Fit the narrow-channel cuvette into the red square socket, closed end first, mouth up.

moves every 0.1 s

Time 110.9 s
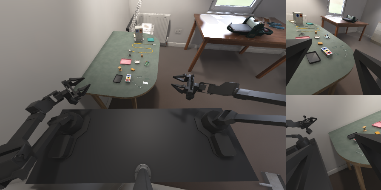C556 R546607347405509531532511594066 L417611353568508573572513432066

R499494501501500502500 L500495501501500500500
L503497503498503499500
L508498506493507498500
L516499509487513498500
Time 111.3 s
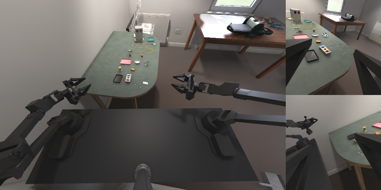C556 R546606347405508531532511594066 L418612354571511570569509428066

R499495501501500501500 L523498512483518498500
L528499516481522500500
L531500519480524502500
L534502523481524504500
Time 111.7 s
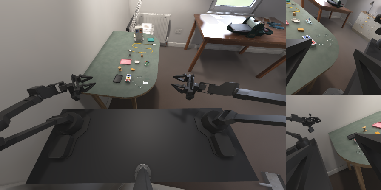C556 R546607347405508531532511594066 L426614358584525548551490415066

L537503524483524506500
L542506527485524508500
L547507530486524510500
L552509534488524513500
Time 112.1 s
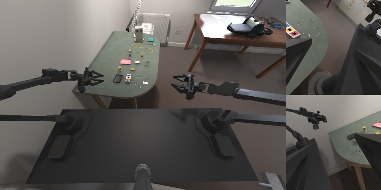C556 R546607347405508531532511594066 L439617366590539518529476407066

L556511537491524515500
L559512539495522517500
L561513541498519518500
L562514542501516518500
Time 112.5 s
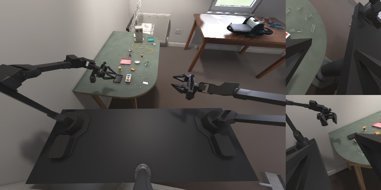C556 R546607347405508531532511594066 L457623377583556493513470405066

L562514542503513518500
L561513543506510518500
L559512544508507517500
L560511544510504516500
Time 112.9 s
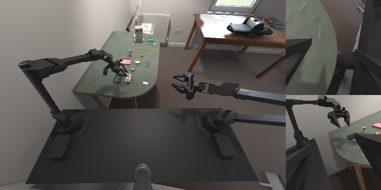C556 R546607347405508531532511594066 L475630390568572487508475404066

L561512543512501515500
L562513543514498514500
L563514542516496513500
L558512539517494511500
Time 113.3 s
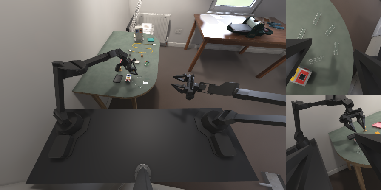C556 R546607347405508531532511594066 L493638403554584498514488402066

L550509535516493508500
L538503528514494504500
L525497520
L514492514507498499500
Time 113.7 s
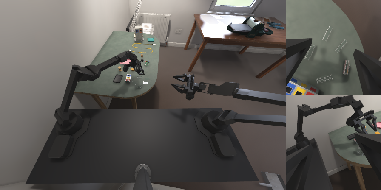C556 R546607347405508531532511594066 L504644410548587510520500402066

hold
hold
hold
L504485502503501498467
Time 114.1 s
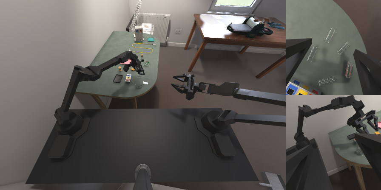C556 R546607347405508531532511594066 L505644411547587512521502402066

L502485501508509501500
L499486499514519505500
L497486496520532509500
L495485493523540512500
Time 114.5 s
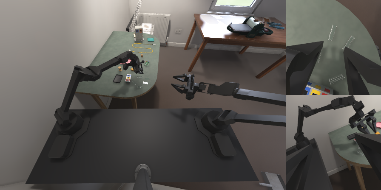C556 R546607347405508531532511594066 L503645411543589513497515401033

L493484492525545515500
L492481492525547515500
L492478493525548515500
L492476493523548515500
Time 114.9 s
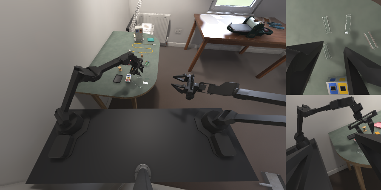C556 R546607347405508531532511594066 L500648408532594514444531423033

L492477494522549516500
L492478494521549516500
L493479494519549517500
L493480494518549517500
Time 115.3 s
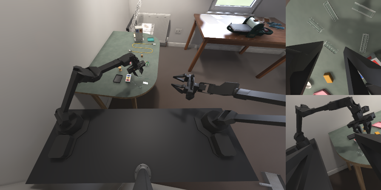C556 R546607347405508531532511594066 L496649407521596518407525472033

L493480494517550518500
L493481494516550518500
L494481494514550518500
L494482495512550519500
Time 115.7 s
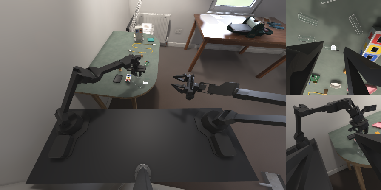C556 R546607347405508531532511594066 L493650405510597521405503530033

L494482495511549520500
L495483496510549520500
L495485495509549521500
L495486495507549522500
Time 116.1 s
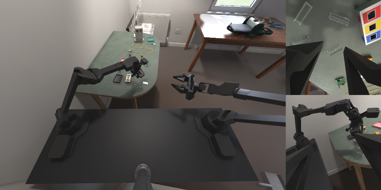C556 R546607347405508531532511594066 L490651403499596526438479576033

L494487496505549523500
L494488496504549523500
L494492497503548524500
L495494497501548525500
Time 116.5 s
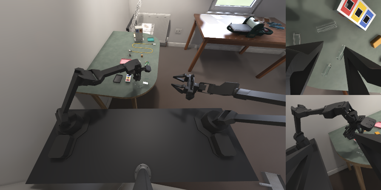C556 R546607347405508531532511594066 L488652402489594532495467594033

L496495497500547526500
L496499496498547528500
L496502497497546528500
L496503497496545529500
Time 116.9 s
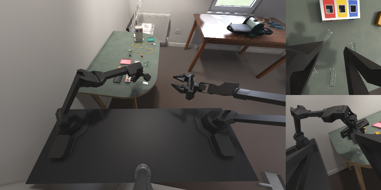C556 R546607347405508531532511594066 L486653401478590537553479582033

L496503498496539526500
L496502499496532522500
L498500499497521515500
L498499500499512509500
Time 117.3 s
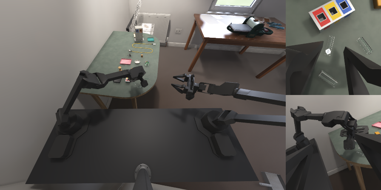C556 R546607347405508531532511594066 L484656400471586541580499560033

hold
L501495500
hold
hold
L505508498501500499500
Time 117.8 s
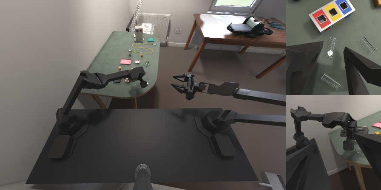C556 R546607347405508531532511594066 L484657400469586542581501558033

L507521496501499498500
L508529495
L508527494
L507520496
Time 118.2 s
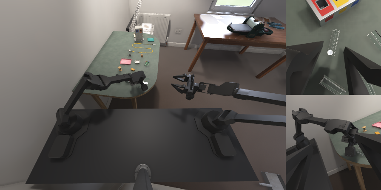C556 R546607347405508531532511594066 L485666399470586541580500560033

L505513498
L504507500
L503502501
hold
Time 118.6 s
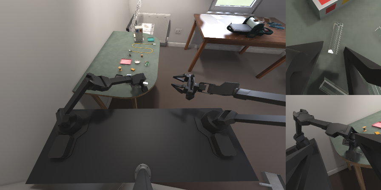C556 R546607347405508531532511594066 L485671399470586541581500559033

hold
hold
L503495500502500499467
hold
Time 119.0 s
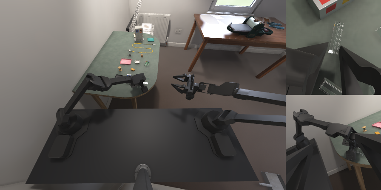C556 R546607347405508531532511594066 L485671399469586541580500559012

hold
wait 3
L502483501500499496500
L501471501498498492500
L498460502495494484500
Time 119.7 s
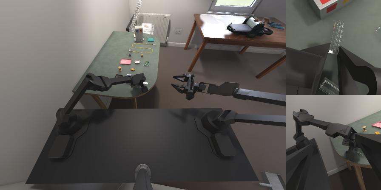C556 R546607347405508531532511594066 L485671398470586540580500560012

L496450505492491476500
L493445511491488470500
L489447513490487467500
L486452513489486466500
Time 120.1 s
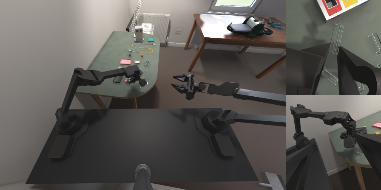C556 R546607347405508531532511594066 L483661399489596527572489569012

L486456512489486466500
L485459511490486466500
L485463511490487466500
L485466512490487466500
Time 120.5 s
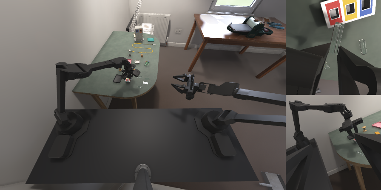C556 R546607347405508531532511594066 L478654401518597513555479581012

L485470513489486466500
L485473513489485467500
L486476512489485467500
L488481511490485467500
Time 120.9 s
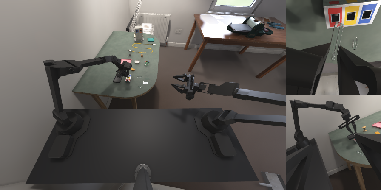C556 R546607347405508531532511594066 L472651404548588503536477591012

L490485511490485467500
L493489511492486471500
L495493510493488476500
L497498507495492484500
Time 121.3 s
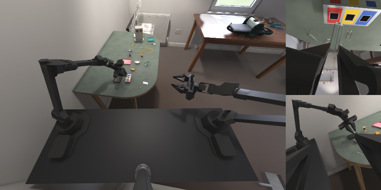C556 R546607347405508531532511594066 L469651407572569503516479597012

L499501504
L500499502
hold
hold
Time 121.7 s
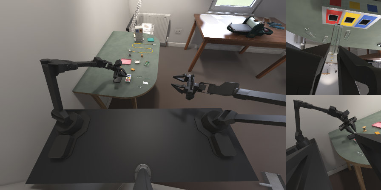C556 R546607347405508531532511594066 L469652407576564503511482598012

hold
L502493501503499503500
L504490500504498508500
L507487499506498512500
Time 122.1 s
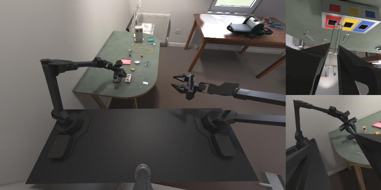C556 R546607347405508531532511594066 L468654407572569505510483598012

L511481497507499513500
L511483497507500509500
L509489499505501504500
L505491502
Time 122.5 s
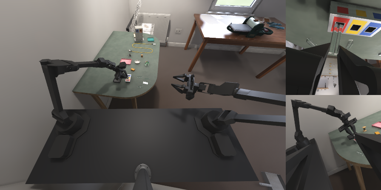C556 R546607347405508531532511594066 L470655404564576506513482598012

L503489504503500499500
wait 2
L503487505503499499500
L503485506504499499500
hold
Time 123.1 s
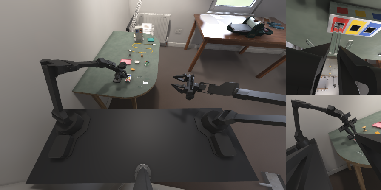C556 R546607347405508531532511594066 L470656405564577506512482598012

hold
L503482507505499499500
L504480507505499498500
L504479507505499498500
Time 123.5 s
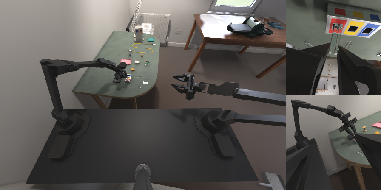C556 R546607347405508531532511594066 L470656405563577508512481597012

L505479506505499498500
L505479505
hold
hold
L507478502504500497500
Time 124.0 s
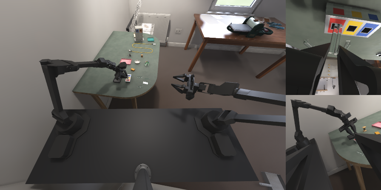C556 R546607347405508531532511594066 L470656406563577509511480597012

L509478500503500496500
L510478500
hold
hold
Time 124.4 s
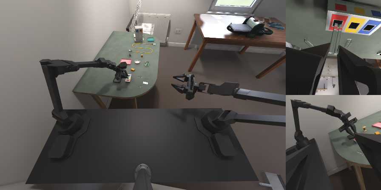C556 R546607347405508531532511594066 L471655405564577508511480597012

hold
L500481504503501497500
L497482505502501497500
hold
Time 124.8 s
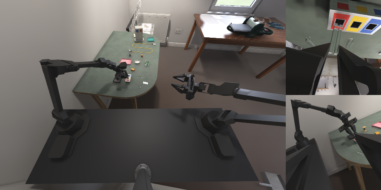C556 R546607347405508531532511594066 L471655405564576507512481597012

L496483508
hold
L501483506
hold
L502487505
L502490504504499499500
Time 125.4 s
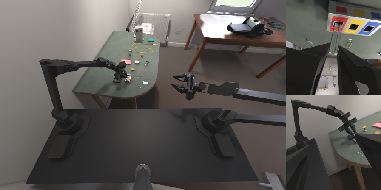C556 R546607347405508531532511594066 L470655405564576507512481597012

L504492503
L505494502503500500500
L506494500
hold
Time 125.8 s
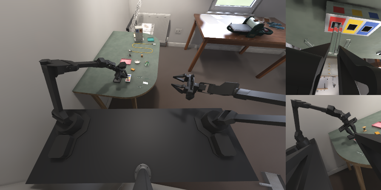C556 R546607347405508531532511594066 L470655405564577508512480597012

hold
hold
L503494501500499498500
L502495500498499498500
hold
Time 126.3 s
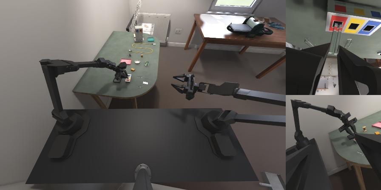C556 R546607347405508531532511594066 L471655405564576508512480597012

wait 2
L500491504501499499500
L499488506503499499500
L499487507
hold
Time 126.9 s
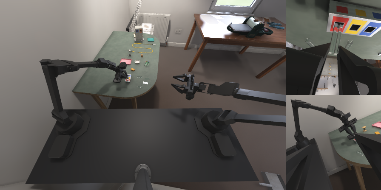C556 R546607347405508531532511594066 L470656405564577507512481598012

hold
hold
L502486505503499499500
L504487504
hold
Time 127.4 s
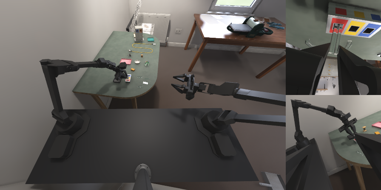C556 R546607347405508531532511594066 L470656405563577508511481598012

L505486503
hold
L505486502
hold
L505484501503501498500
L506483499503502497500
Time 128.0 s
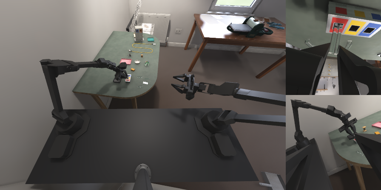C556 R546607347405508531532511594066 L470656405563577508511481597012

hold
hold
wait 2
L504490500502500498500
L504495501
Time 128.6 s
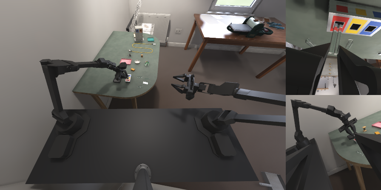C556 R546607347405508531532511594066 L471656405564576507512481597012

L502496503501499498500
L500495506500499497500
hold
hold
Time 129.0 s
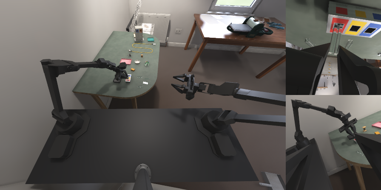C556 R546607347405508531532511594066 L471657405565576507511482598012

hold
hold
L500490509499499495500
L499490513496499491500
L498491514493498489500
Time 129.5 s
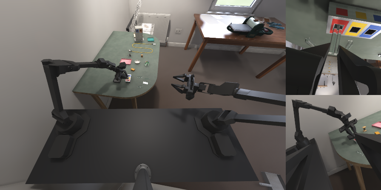C556 R546607347405508531532511594066 L470657405567574505510484598012

L497493514493498489500
L498495513495499491500
L499497512497499493500
L499498511
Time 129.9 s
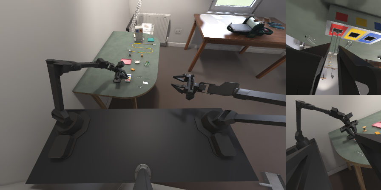C556 R546607347405508531532511594066 L470659407573568499509493599012

L499497510
hold
hold
L500491509
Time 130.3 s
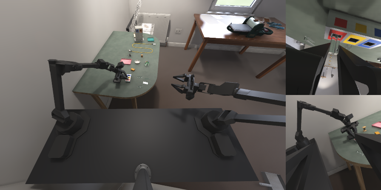C556 R546607347405508531532511594066 L469660407574567498508494599012

hold
hold
L500492509502500498500
L499493509501500499500
hold
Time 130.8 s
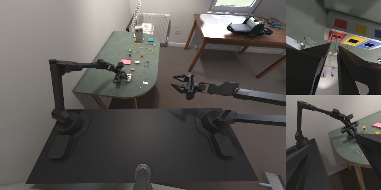C556 R546607347405508531532511594066 L469661407574567497509495599012

L499493508501500499500
hold
hold
L499492508502499499528
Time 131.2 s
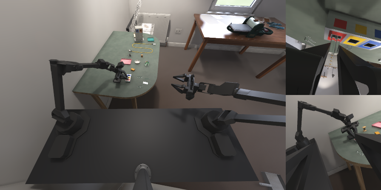C556 R546607347405508531532511594066 L469661407574567496510496599012

L499491508
L499489509
L499487508
L496481508502499499500
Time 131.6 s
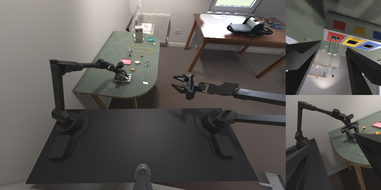C556 R546607347405508531532511594066 L469661407574567496510496599040

L492473507
L484460508502498501500
L476447508502497502500
L471442508502497503500
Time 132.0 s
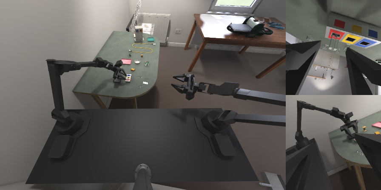C556 R546607347405508531532511594066 L465657408572569495509499600040

L470444507502497504500
L473451506502497505500
L478456505502497504500
L485462506503498503500
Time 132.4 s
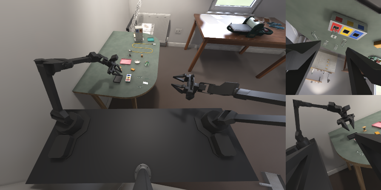C556 R546607347405508531532511594066 L456646408568573495505502600040

L491467506
hold
hold
L500477507
